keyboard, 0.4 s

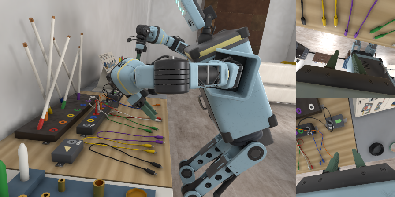R -56 172 1456, -10 100 0, 6 1 100, 42. L 47 303 832, 72 69 -5, 7 0 100, 42. Base. Camera 421, 2 27 96, 100 -9 0

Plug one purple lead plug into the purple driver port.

L> d22 f38 s16 l8
